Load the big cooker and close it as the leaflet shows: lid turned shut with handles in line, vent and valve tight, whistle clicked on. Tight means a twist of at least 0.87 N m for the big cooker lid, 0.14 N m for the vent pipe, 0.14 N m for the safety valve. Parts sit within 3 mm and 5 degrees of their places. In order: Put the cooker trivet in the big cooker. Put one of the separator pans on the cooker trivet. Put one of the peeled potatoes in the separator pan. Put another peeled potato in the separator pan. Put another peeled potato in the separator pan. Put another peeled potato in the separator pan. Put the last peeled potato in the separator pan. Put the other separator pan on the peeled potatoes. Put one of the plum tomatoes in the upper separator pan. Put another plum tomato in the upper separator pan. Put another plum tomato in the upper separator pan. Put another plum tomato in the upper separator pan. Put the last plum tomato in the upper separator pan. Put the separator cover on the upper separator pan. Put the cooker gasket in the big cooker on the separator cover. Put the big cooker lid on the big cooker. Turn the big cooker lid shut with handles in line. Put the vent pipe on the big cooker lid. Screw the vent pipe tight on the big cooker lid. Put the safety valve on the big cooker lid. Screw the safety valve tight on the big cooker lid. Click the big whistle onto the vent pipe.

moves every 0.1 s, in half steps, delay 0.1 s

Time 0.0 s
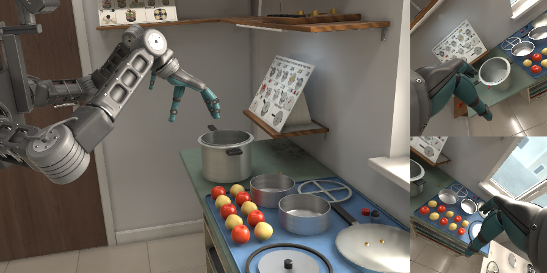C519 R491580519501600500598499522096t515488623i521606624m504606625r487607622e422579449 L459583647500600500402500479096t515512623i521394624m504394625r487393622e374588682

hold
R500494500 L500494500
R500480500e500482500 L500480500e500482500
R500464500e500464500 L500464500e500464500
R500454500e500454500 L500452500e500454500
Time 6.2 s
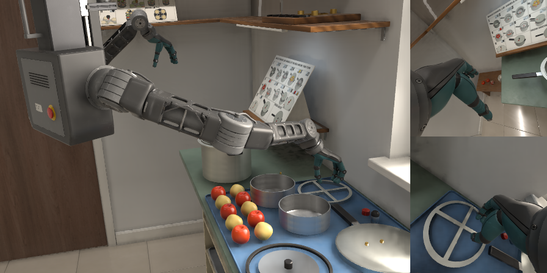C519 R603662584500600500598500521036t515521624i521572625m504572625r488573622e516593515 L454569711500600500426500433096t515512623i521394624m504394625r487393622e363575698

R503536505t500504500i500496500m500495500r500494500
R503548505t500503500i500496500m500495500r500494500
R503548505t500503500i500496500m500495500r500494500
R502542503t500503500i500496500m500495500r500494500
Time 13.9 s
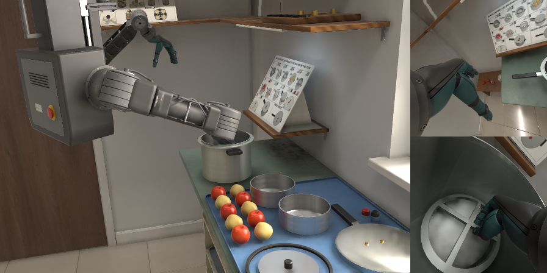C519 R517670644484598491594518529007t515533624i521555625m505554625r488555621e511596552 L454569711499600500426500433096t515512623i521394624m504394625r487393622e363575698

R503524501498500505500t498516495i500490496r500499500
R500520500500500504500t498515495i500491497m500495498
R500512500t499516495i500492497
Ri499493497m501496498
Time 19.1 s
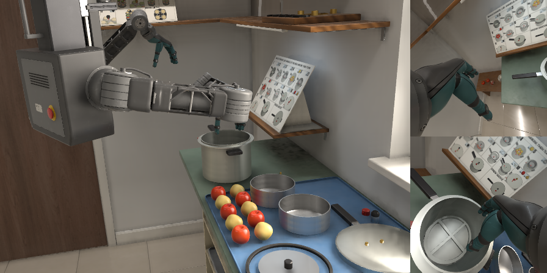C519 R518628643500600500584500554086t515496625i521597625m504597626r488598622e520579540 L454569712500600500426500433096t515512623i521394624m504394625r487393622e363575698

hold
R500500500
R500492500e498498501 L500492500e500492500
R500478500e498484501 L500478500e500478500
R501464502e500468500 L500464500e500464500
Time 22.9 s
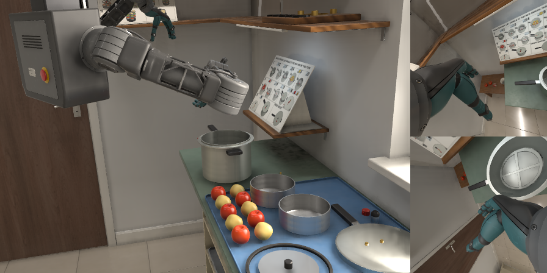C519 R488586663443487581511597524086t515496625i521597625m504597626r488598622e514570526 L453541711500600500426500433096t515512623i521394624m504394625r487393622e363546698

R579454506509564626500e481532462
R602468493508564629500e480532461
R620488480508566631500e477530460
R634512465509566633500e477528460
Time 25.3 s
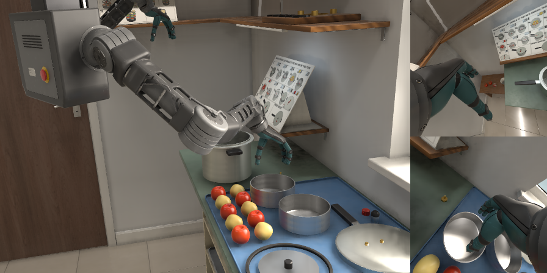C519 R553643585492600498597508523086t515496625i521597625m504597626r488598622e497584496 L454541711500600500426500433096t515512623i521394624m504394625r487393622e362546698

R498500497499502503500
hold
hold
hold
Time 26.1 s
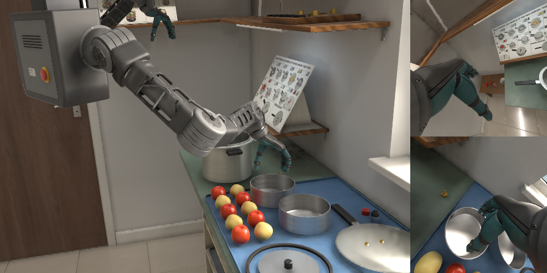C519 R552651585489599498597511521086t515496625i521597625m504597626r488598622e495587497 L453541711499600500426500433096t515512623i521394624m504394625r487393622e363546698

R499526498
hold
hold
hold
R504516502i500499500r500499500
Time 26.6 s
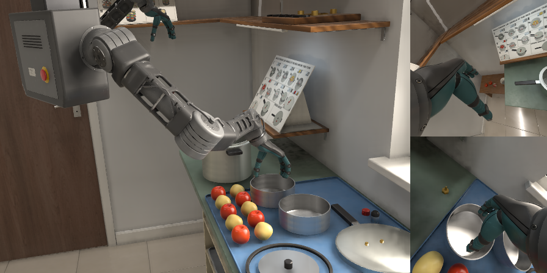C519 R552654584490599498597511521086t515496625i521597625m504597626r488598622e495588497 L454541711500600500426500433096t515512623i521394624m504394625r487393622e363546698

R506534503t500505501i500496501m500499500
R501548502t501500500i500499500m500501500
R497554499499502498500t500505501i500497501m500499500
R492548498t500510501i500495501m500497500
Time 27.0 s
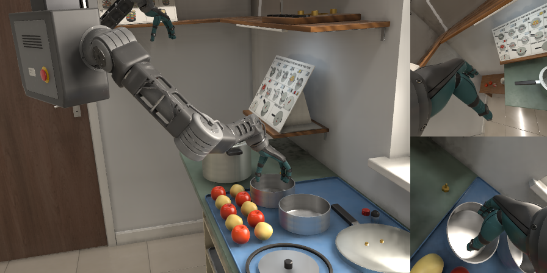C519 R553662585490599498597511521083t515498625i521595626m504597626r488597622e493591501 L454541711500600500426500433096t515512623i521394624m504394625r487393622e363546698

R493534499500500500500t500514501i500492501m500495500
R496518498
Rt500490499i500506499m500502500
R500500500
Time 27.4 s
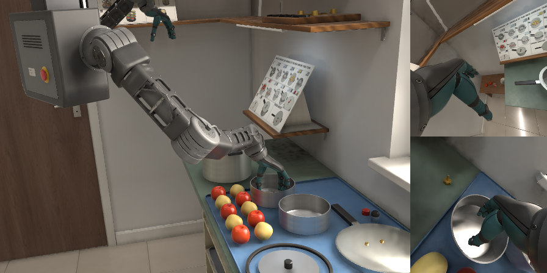C519 R552668584490599497597510521065t515510626i521588627m504593626r488597622e492593501 L454541711500600500426500433096t515512623i521394624m504394625r487393622e363546698

Rt500489498i500507499
Rt500487497i500504500m500508500r500507500
Rt501480494i501515496m500517497r499516496
Rt502478493i502517495m500516498r498517495
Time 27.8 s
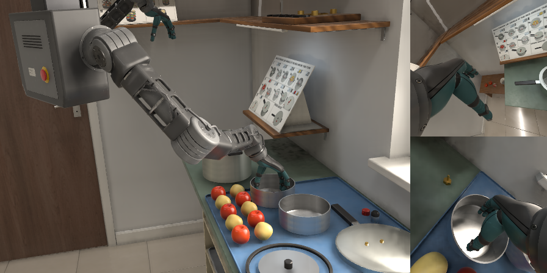C519 R552668584490599498597510521092t515492624i521598626m504600626r488602622e492593501 L454541711500600500426500433096t515512623i521394624m504394625r487393622e363546698

Rt503480491i502517494m500512498r498515495
Rt506484491i502516492m500508499r499510496
Rt509483490i501512493m500510498r498514494
Rt511481488m500512496r497516492
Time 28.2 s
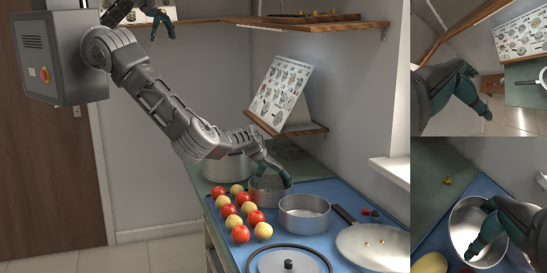C519 R552668584490599498597510521096t516483621i523617619m504613624r487613619e491593501 L453541711500600500426500433096t515512623i521394624m504394625r487393622e363546698

Ri500507496m499515494r496516491
Rt505479488i500507496m499517493r495516491
Rt502479489i500507496m499517492r494516491
Rt502480489i501506495m499516491r494516491
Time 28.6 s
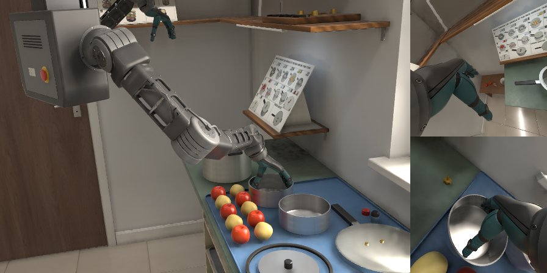C519 R551668585489599498597511521096t520487623i523621617m504620624r487617618e492593502 L453541711500600500426500433096t515512623i521394624m504394625r487393622e362546698

hold
hold
R502476499
R500446504e514480485
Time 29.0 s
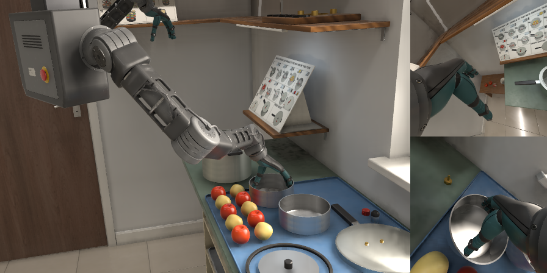C519 R551668585489599497597512521096t518489623i523624614m503622622r486620617e492592501 L453541712499600500426500433096t515512623i521394624m504394625r487393622e363546698

R493420516499496498500t500478490i501498502m501496502r500506497
R484408529500494500500t502477490i501494505m502492504r500508495
R480402537500492500500t502477489i501494504m503489504r499512492
R478402538498492501500t502480489i500497502
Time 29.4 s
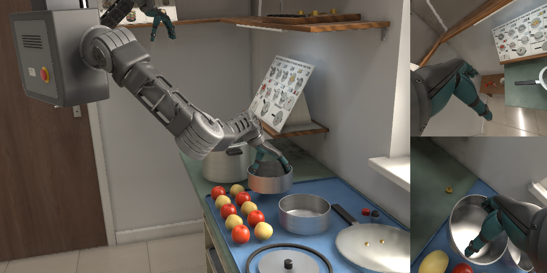C519 R549650589490599497597511523096t516485622i524620617m505617624r487618618e496588499 L453541711500600500426500433096t515512623i521394624m504394625r487393622e363546698

R478402538499492503500t502480488i500506496m500501499r496516490
R477404541501492502500t502480488i500508495m498506498r494516491
R476408543500492500500
R474416547498492501500t505483492i500510493m499504498r498510494
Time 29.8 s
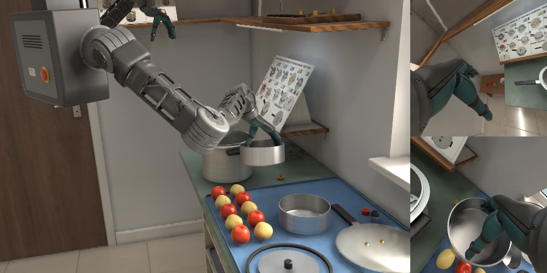C519 R545632596489599497595511528096t514485621i523619618m505616624r487618618e499586502 L454541711500600500426500433096t515512623i521394624m504394625r487393622e363546698

R467432555499492503500t503484493i501513491m499504498r498512492e520496551
R461450566499494503500t503485493i502515490m499506498e516500560
R456470576498494501500t503486493i503512492m499506498r498514491
R451486583500492500500t502483492i503511492m500501500r497515490
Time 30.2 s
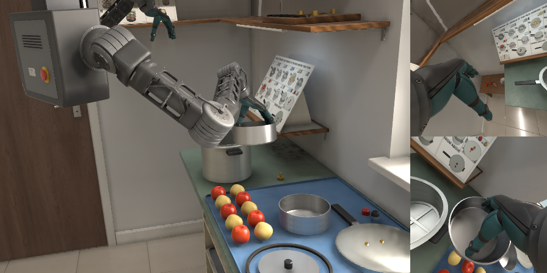C519 R538617607489599495593512533096t515489623i523623615m504621622r486622616e503585513 L454541711499600500426500433096t515512623i521394624m504394625r487393622e363546698

R446496588501492502500t502478490i504510493m501497501r496514490
R446500591501492502500
R445500593500492500500
R447502592500492500500
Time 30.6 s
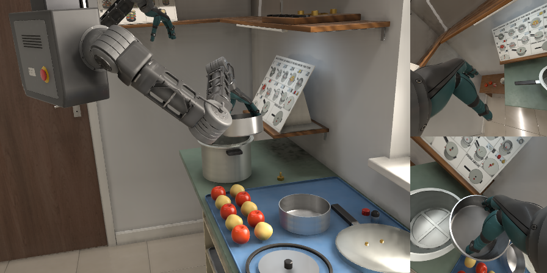C519 R526615626488599495591513539096t515492624i524626613m504621622r487625614e501589531 L454541711499600500426500433096t515512623i521394624m504394625r487393622e363546698

R450512586500492500500t501475488i500500499r497499500
R454522577501494502500i500503497r496498501
R464528557501494502500t501475488i501506495r494500500e484500546
R478528538t502478489i501507496r494508496
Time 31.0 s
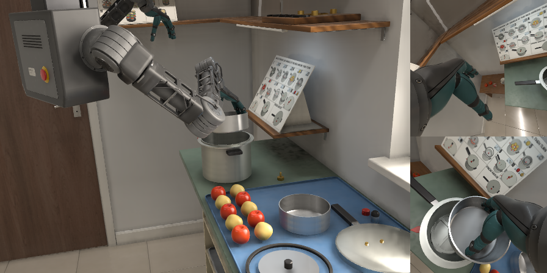C519 R514619646487599494589514544096t515487622i523620617m504619623r486619617e496589550 L453541711499600500426500433096t515512623i521394624m504394625r487393622e363546698

R491518517t502478488i502507496r494513492
Rt502478487m500503498r495515490
hold
hold
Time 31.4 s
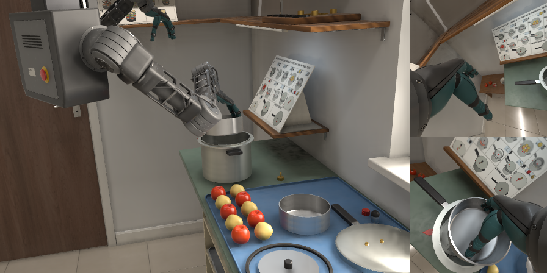C519 R512622650488599494588514545096t513486622i522620618m504619623r485619617e495590551 L453541711499600500426500433096t515512623i521394624m504394625r487393622e363546698

Rt507482492m500502500r501508496
Rt508483493i504506496m500503500r502511494
R503504501504500500500t505484493i504506496m499504500r502514492
R507510501514500501500t507485493i503506496r500516490
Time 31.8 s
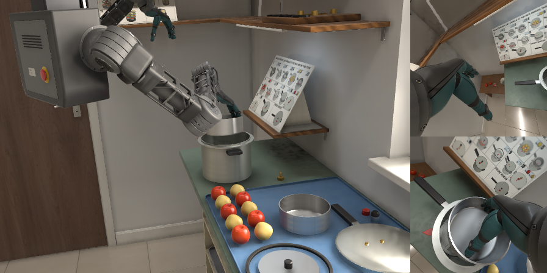C519 R512622650488599494588514545096t517487623i524621617m505620623r488620617e495590551 L453541711500600500426500433096t515512623i521394624m504394625r487393622e363546698

R509528500520500503500t508483492i501507496m498502499r497515490
R509550500520500503500t504479490i499507495m499499499r493514490
R507576501515500503500
R504596500
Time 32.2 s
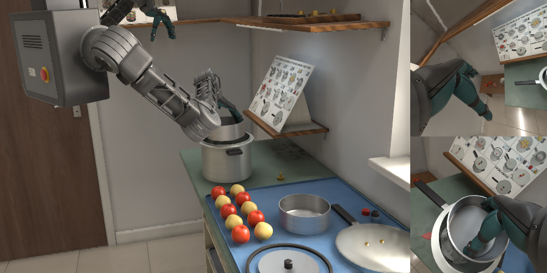C519 R514628650486599506588510547096t520489623i525624615m503622623r488621616e494593545 L454541711500600500426500433096t515512623i521394624m504394625r487393622e363546698

R502608499t499477489i499505497m501499501r497506496
R500610500t500477488i500508494r496509494e479516500
R500596500t502477488i501511491r495513491
R502572499t506478488i501510493r495515490
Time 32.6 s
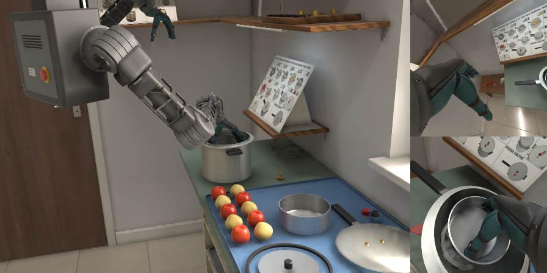C519 R514653650485599508588509547096t516487623i522622617m504620623r486620617e488599543 L453541711499600500426500433096t515512623i521394624m504394625r487393622e363546698

R498548501t502477487i502506496
R498534501i503506496r495515490
R501522497
hold
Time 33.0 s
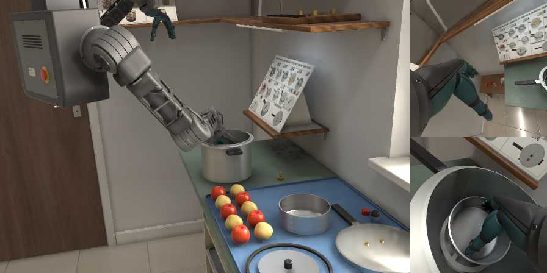C519 R514664651485599509588509547096t514488622i522622617m504620623r486620616e486600544 L453541711499600500426500433096t515512623i521394624m504394625r487393622e363546698

hold
hold
R499502498
R497502495
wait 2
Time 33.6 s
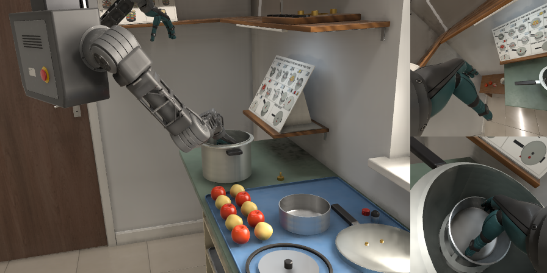C519 R514664650485599509588509547096t515488622i523621617m504620623r486620616e485600544 L454541712500600500426500433096t515512623i521394624m504394625r487393622e363546698

hold
Rt501497499i499482507m500480502r502481505
Rt500509502i498475509m500474502r502475505
Rt501510502
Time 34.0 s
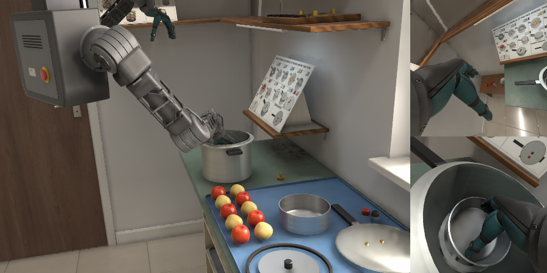C519 R514664650485599509588509547096t515487622i522607623m504603625r487605620e485600544 L454541711500600500426500433096t515512623i521394624m504394625r487393622e363546698

Rt500511502i499488502m500495500r501492501
Ri500497501m501500500r500497500
Rt500515502i500491501m500495500r500499500
Rt500502500i500499500m500498500
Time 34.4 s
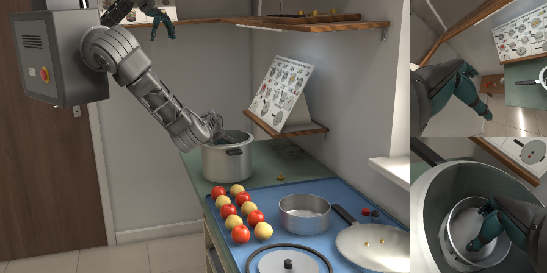C519 R514664650486599509588509547079t515501625i521594626m504595625r488595621e485600544 L453541711500600500426500433096t515512623i521394624m504394625r487393622e363546698

Rt500510501i500494500m500497500
Rt500494499i500503499m500501500
Rt500495499m500501500
hold
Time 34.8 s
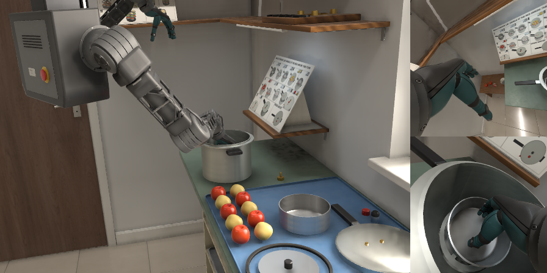C519 R514664650486599509588509547074t515504625i521592626m504593625r488595621e485600544 L454541711500600500426500433096t515512623i521394624m504394625r487393622e363546698

hold
R501474502t500503500i500497500m500499500r500498500
R504446502t500508501i500494501m500497500
R506420503t500503500i500498500m500499500
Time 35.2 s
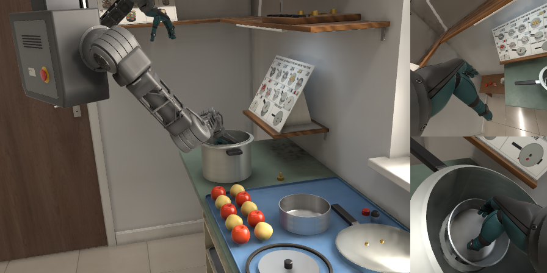C519 R514658650486599509588509547074t515503625i521591625m504593625r488594621e487600543 L453541711500600500426500433096t515512623i521394624m504394625r487393622e363546698

R505408502t500499500i500502500e527480494
R503402498
R503406489497498499500
R502422467494496497500
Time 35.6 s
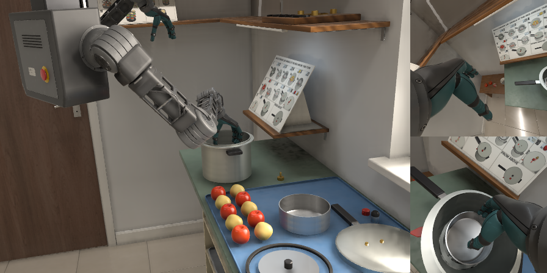C519 R515638649486599509588508547075t515502625i521592625m504593625r488593621e492596541 L454541711500600500426500433096t515512623i521394624m504394625r487393622e362546698

R507440443490494494500
R509458422489492493500
R511472409486490492500
R509484403484490493500e525480422
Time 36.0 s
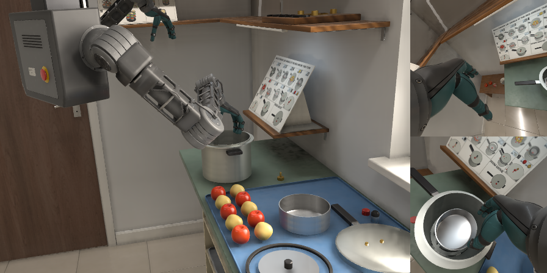C519 R517628633492600500585507551076t515502625i521593625m504593625r488593621e497593529 L454541711500600500426500433096t515512623i521394624m504394625r487393622e362546698

R511492402484492493500e523476418
R511504402486492492500
R510516405485490490500
R508534417483490491500
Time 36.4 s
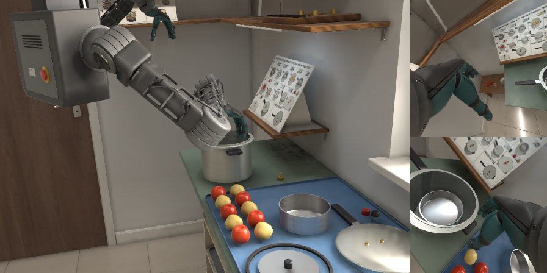C519 R519628614498600491583507555076t515502625i521592625m504593625r488593621e500589515 L454541711500600500426500433096t515512623i521394624m504394625r487393622e362546698

R506552430483492491500
R504572442486492492500
R505586451486490492500
R503592457485490490500
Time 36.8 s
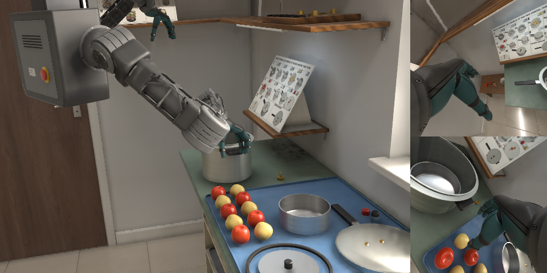C519 R521643598507597478579508561076t515502625i521592625m504593625r488593621e498587501 L453541711500600500426500433096t515512623i521394624m504394625r487393622e363546698

R503588461488492491500
R501572469490494494500
R502552478493494495500e496502498
R501526490
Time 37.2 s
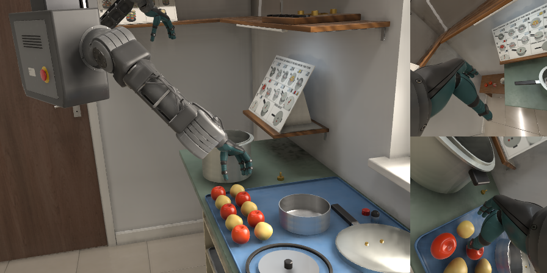C519 R522659591513595471576509564076t515502625i521593625m504593625r488593621e496588500 L453541711499600500426500433096t515512623i521394624m504394625r487393622e363546698

R502508496499500498500
L500500500
hold
hold
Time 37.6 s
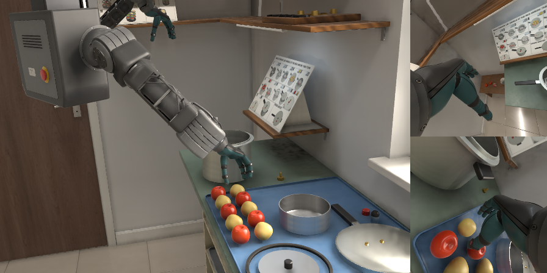C519 R522660591514595471576509564076t515502625i521593625m504593625r488593621e496588500 L453541711500600500426500433096t515512623i521394624m504394625r487393622e362546698

Rt500498500i499502500m500494499r500498500
Rt500494500i498506500m500474491r500483497
Rt500489499i496510499m501460473r501456480
Rt500489498i495510498m502461460r502453460
Ri498506499m500478462r502469451
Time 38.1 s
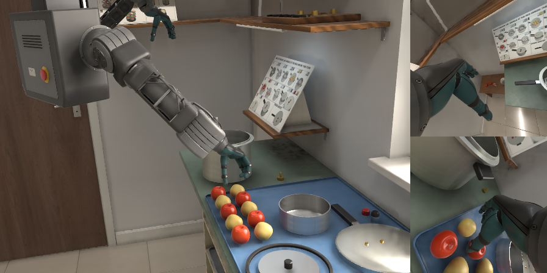C519 R522660591514595471576509564070t515492624i517603625m505551598r489550600e496588500 L453541712500600500426500433096t515512623i521394624m504394625r487393622e363546698

Rt500496499i498503499m501493481r502489470
Rm501498493
Rm501500495r500500495
hold
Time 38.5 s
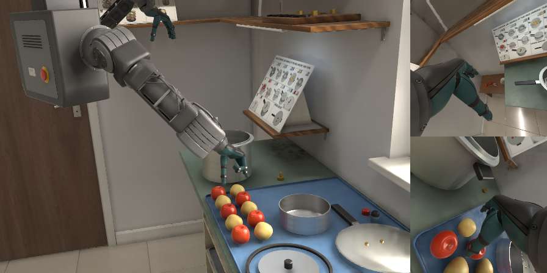C519 R522660591514595471576509564072t515488623i516605624m506544577r490539569e496588500 L454541711500600500426500433096t515512623i521394624m504394625r487393622e363546698

R500504500t500511502i499490502m500500497
R501522502t500517502i499482502
R502542503t500516501i500484501
R503548498t500511500i500489500
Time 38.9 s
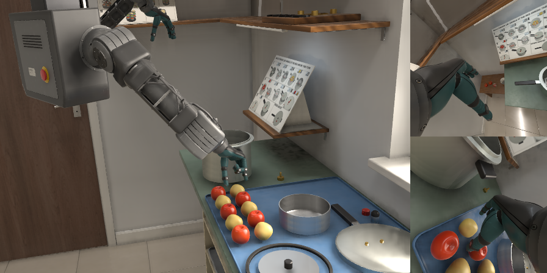C519 R522664591514595471576509564048t515503625i515589626m506544574r490540566e494590501 L454541711500600500426500433096t515512623i521394624m504394625r487393622e363546698

R505540493t500511500i500489500
R505524493t500513500i500488500
Rt500512500i500489500
Rt500509500i500501500
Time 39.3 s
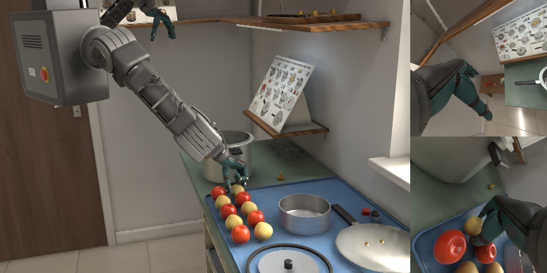C519 R523670590514595471576509564032t515514625i515578626m506544574r490540566e493591501 L453541711500600500426500433096t515512623i521394624m504394625r487393622e363546698

R499500498t501501499i501496499
Rt501504499i501491499m500500498r500500498
Rt501507499i502485498m500500497r500500497
Rt500509499i501488499m500500497r500500497
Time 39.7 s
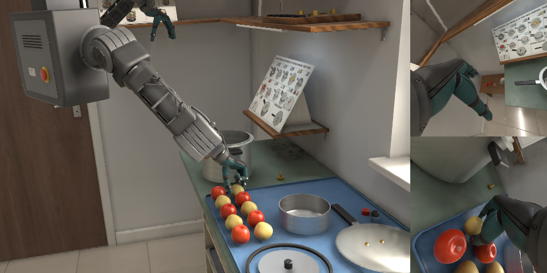C519 R523670590514595471576509564031t515514624i515576625m506544572r490540565e493591501 L454541711500600500426500433096t515512623i521394624m504394625r487393622e363546698

Rt500513498i501488498m500500497r500500497
Rm500500497r500500497
Rm500500497r500500497
Rt501512499m500500497r500500497
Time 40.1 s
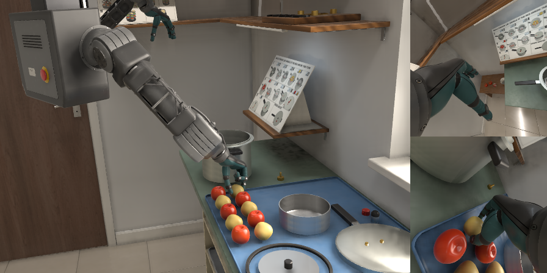C519 R523670590514595471576509564030t515515624i515576625m506544568r490540561e493591501 L454541712500600500426500433096t515512623i521394624m504394625r487393622e363546698

hold
Rm500500497r500501497
hold
Rm500500497
Rm500501498r500501499
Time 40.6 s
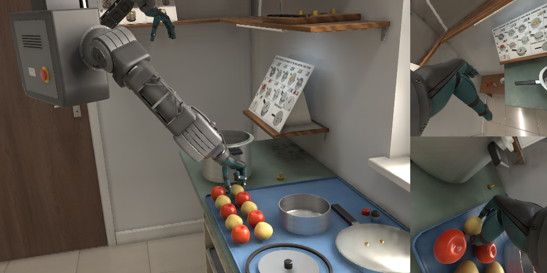C519 R523670590514595471576509564030t515514624i515576625m506544565r490541557e493591501 L454541712500600500426500433096t515512623i521394624m504394625r487393622e363546698

R500496500
R501474502
R500448504r500502499
R500424516500506500500
